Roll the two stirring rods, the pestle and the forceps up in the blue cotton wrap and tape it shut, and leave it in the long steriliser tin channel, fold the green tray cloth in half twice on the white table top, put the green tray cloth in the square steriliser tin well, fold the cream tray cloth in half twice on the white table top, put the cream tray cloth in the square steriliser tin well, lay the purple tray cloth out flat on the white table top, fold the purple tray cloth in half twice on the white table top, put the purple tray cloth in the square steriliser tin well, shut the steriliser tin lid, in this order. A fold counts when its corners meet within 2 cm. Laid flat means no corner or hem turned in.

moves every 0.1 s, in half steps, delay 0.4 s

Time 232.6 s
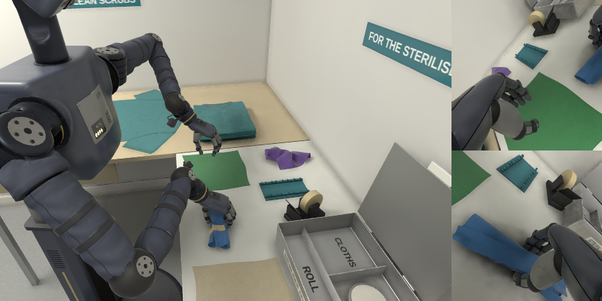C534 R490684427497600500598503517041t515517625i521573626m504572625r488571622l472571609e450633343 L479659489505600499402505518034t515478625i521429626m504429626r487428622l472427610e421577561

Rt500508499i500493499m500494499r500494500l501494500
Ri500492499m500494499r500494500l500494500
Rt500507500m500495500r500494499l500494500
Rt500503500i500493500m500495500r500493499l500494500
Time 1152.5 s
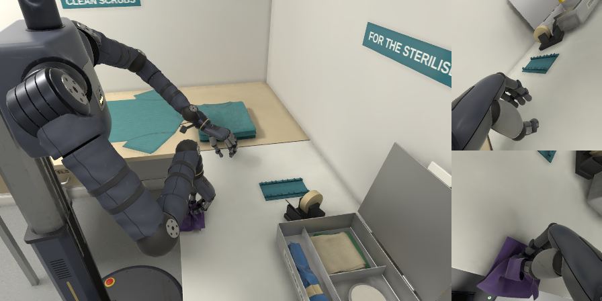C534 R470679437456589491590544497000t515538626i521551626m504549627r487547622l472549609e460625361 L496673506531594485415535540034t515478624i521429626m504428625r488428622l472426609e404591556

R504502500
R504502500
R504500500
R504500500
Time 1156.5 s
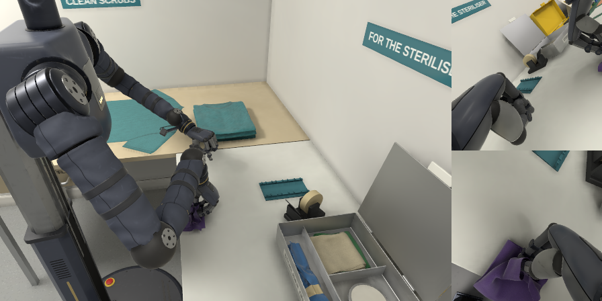C534 R473679437453588502587546515000t515538626i521551626m504549627r487547622l472549609e461622352 L480668493540586470429550549000t521456580i518454624m506456574r490460566l478461560e381604550

R500500498502498500500 L471502451491510491500e470528459
L473502451491508493500i499499500
L473502451491508493500
L473502451493508491500
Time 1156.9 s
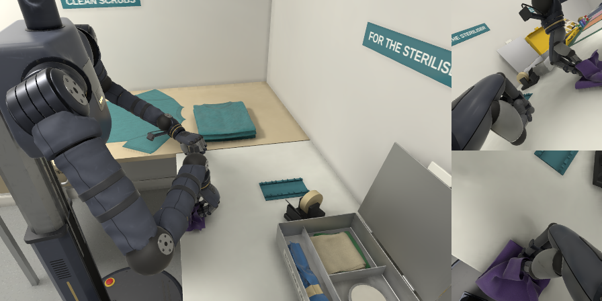C534 R473679437450586507585547523000t515538626i521551626m504549627r487547622l472549609e460621347 L470667483545580460440560552000t521456580i518454624m506456574r490460566l478461560e368611543

L473502453493508493500
L473500453491508493500
L473500451491508493500
L473502453491506493500
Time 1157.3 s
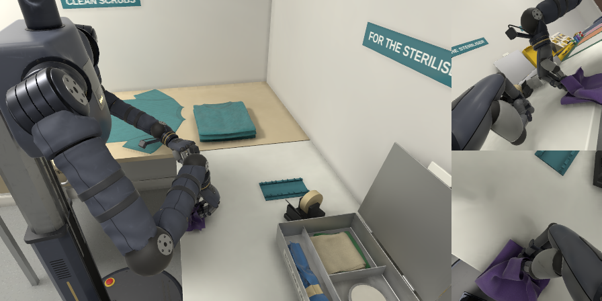C534 R473679436450586507585547525000t515538626i521551626m504549627r487547622l472549609e460620347 L464667472547574452447567552000t521456580i518454624m506456574r490460566l478461560e362616534

L476502458493506493500
L480502466493506495500
L488502479496504496500
R500500502 L495500492
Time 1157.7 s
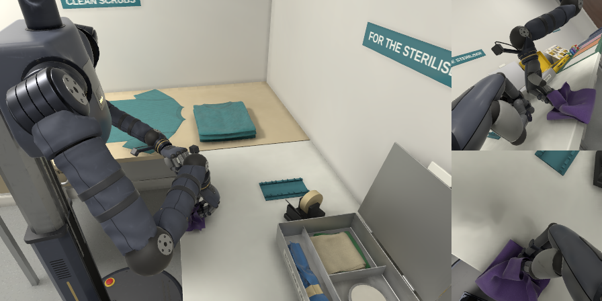C534 R473679436450586507585547525000t515538626i521551626m504549627r487547622l472549609e460620347 L457667461549568445454573550000t521456580i518454624m506456574r490460566l478461560e358620527

hold
L500500500
hold
hold
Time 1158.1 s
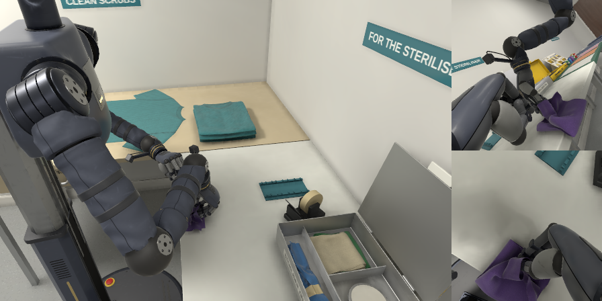C534 R473679436450586508585547525000t515538626i521551626m504549627r487547622l472549609e460620347 L454667454549564441459577549000t521456580i518454624m506456574r490460566l478461560e356622522

L501500490500496500500
L502502478500490500500
L501502470498486498500
L500502466498484498500
L502502466500484498500
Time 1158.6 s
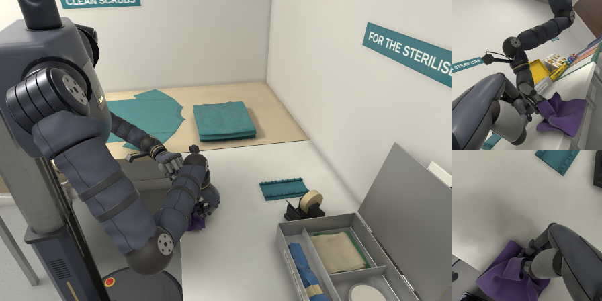C534 R473679437450586507585547525000t515538626i521551626m504549627r487547622l472549609e460621347 L454667454549564441458577549000t521456580i518454624m506456574r490460566l478461560e356622522

L502502466500484498500
L502504466498484498500
L502506466498484498500
L504508463500488498500
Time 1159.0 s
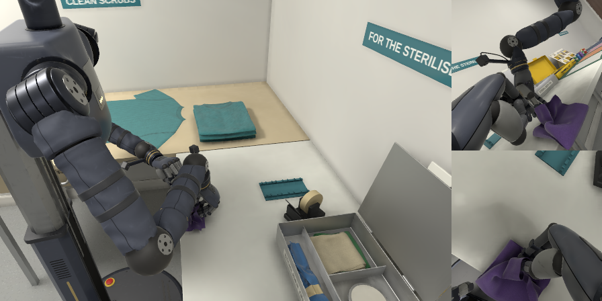C534 R473679437450586507585547525000t515538626i521551626m504549627r487547622l472549609e460621347 L454667448556563446454578543000t521456580i518454624m506456574r490460566l478461560e352625514

L508510463500492500500
L511514467500494500500
L511516473
L512514481
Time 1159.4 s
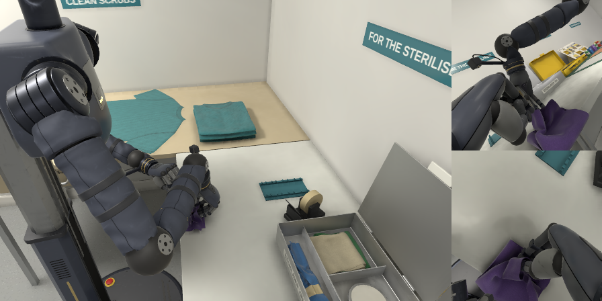C534 R473679437450586507585547525000t515538626i521551626m504549627r487547622l472549609e460620347 L455668440563562453451579537000t521456580i518454624m506456574r490460566l478461560e347627500

L514512484
L515512492
L516512498
L514510503
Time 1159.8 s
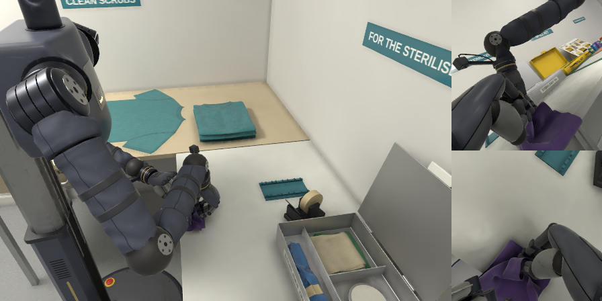C534 R473679437450586507585547525000t515538626i521551626m504549627r487547622l472549609e460620347 L458671433565561455450579535000t521456580i518454624m506456574r490460566l478461560e348629491

L515508505
L509506507
L503504512
L499502514
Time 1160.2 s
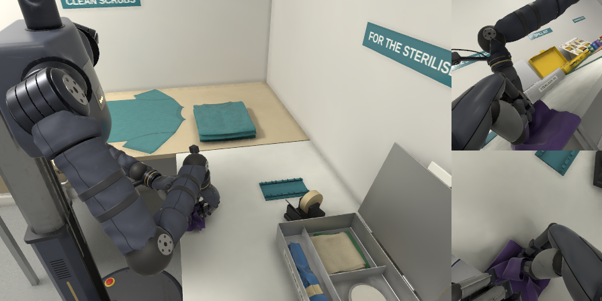C534 R473679437450586507585547525000t515538626i521551626m504549627r487547622l472549609e460620347 L461674432565561455450579535000t521456580i518454624m506456574r490460566l478461560e352631488

L498500516
L498498516
L497498514e494498505
L497498514e494500505
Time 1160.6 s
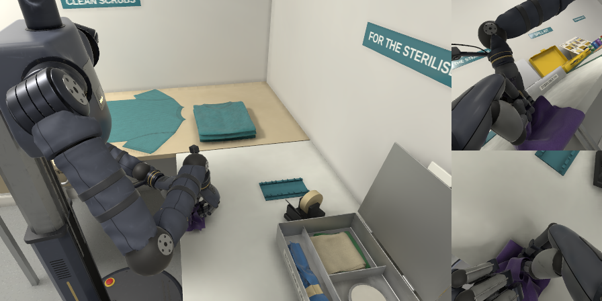C534 R473679437450586508585547525000t515538626i521551626m504549627r487547622l472549609e460620347 L463675434565561455450579535000t521456580i518454624m506456574r490460566l478461560e354631489

L499498514e497500508
L502500516e501498510
L502502518e501498510
L502502516e501500508
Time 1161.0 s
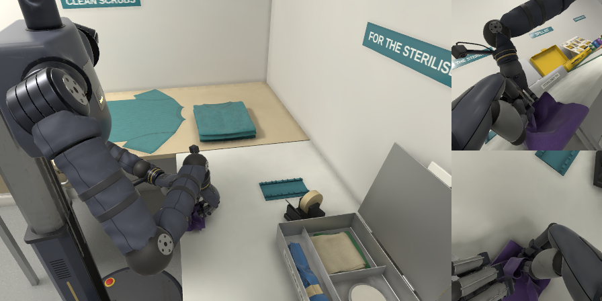C534 R473679437450586507585547525000t515538626i521551626m504549627r487547622l472549609e460621347 L462675437565562455449579535000t521456580i518454624m506456574r490460566l478461560e353631491

L501502514
L503500514
L503500514
L501500510
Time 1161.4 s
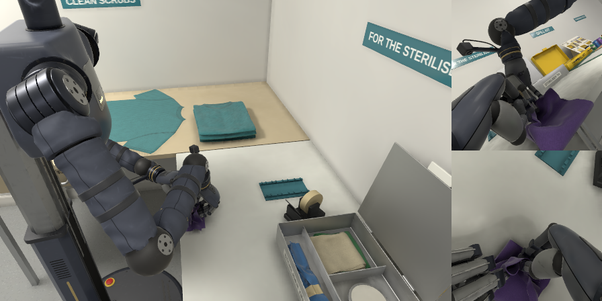C534 R473679437450586507585547524000t515538626i521551626m504549627r487547622l472549609e460621347 L462675441565562455450579535000t521456580i518454624m506456574r490460566l478461560e353631493

hold
hold
hold
L504502502
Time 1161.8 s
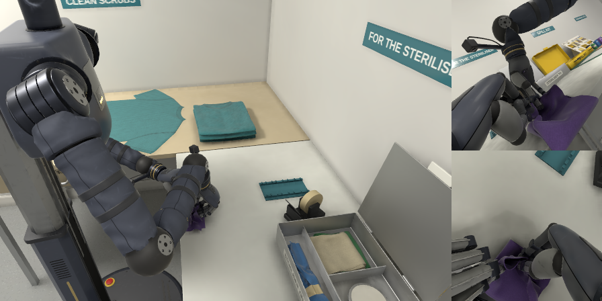C534 R473679437450586508585547525000t515538626i521551626m504549627r487547622l472549609e460621347 L463675444565561455450579535000t521456580i518454624m506456574r490460566l478461560e354631495

L509502505
L511500507
L509500507
L509502507
L509504507
